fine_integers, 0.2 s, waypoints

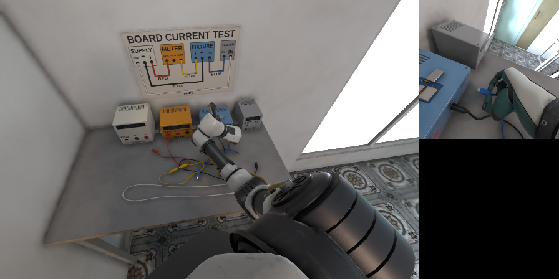R 434 -507 29, 28 -19 -94, -55 -83 0, 2, tips 18 34 106, 20 57 108, 7 45 63, -10 43 56, -22 42 51. Base. Head -40 49. Camera 52 -55 685, 50 -42 -75, -64 -77 0
43396,-50668,2905,28716,-8640,4946,223,1811,3385,10609,1951,5741,10798,678,4475,6279,-1001,4333,5577,-2180,4168,5110,0,0,0,-6988,8485

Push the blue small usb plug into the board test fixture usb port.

44100,-51061,2832,28776,-8591,5011,34,1871,4091,10294,2052,4933,10310,678,4476,6364,-1013,4361,5554,-2112,4091,5184,-27,-36,2,-6979,8487
